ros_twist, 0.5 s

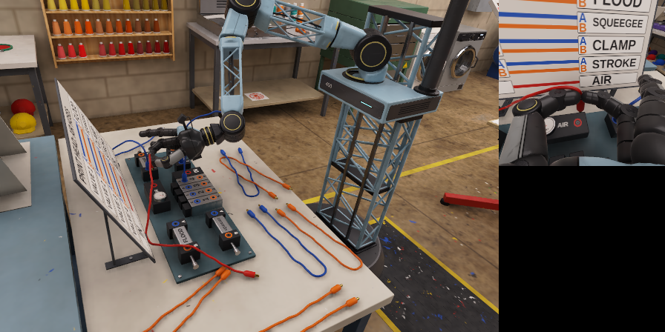R 925 -6 158, 93 -20 -31, -21 -98 0, 0, tips 0 -14 158, 30 104 172, 0 9 161, -30 124 157. Base. Camera 1157 930 746, -46 -71 -54, -87 49 8

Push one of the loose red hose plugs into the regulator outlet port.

twist: {linear: {x: -0.002, y: 0.000, z: -0.069}, angular: {x: 0.00, y: 0.00, z: 0.00}}
gripper: {position: 0.000}
thumb: {thumb_x: 0.000, thumb_y: 0.000, thumb_z: 0.000}
index: {index_x: 0.000, index_y: 0.000, index_z: 0.000}
middle: {middle_x: 0.000, middle_y: 0.000, middle_z: 0.000}
ring: {ring_x: 0.000, ring_y: 0.000, ring_z: 0.000}
cmd_vel: {linear: {x: 0.000, y: 0.000}, angular: {z: -0.002}}
